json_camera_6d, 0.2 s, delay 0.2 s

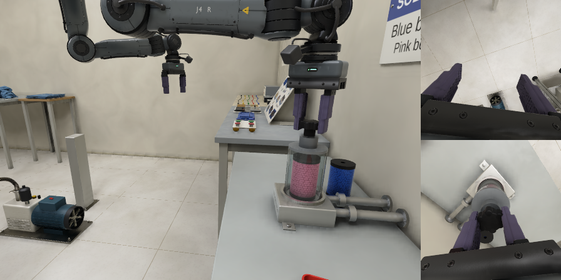R 203 -30 481, 0 96 27, -74 -19 64, 37. L -165 -232 1108, 3 97 23, -63 20 -75, 94. Base. Camera 297, 0 -96 -27
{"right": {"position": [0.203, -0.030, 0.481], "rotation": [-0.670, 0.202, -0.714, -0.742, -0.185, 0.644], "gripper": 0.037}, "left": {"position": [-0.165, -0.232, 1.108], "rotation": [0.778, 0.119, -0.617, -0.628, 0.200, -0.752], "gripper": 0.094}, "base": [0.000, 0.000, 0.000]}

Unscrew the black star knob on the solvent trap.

{"right": {"position": [0.201, -0.030, 0.481], "rotation": [0.145, 0.263, -0.954, -0.989, 0.033, -0.142], "gripper": 0.020}, "left": {"position": [-0.166, -0.231, 1.109], "rotation": [0.778, 0.120, -0.617, -0.628, 0.200, -0.752], "gripper": 0.094}, "base": [0.000, 0.000, 0.000]}
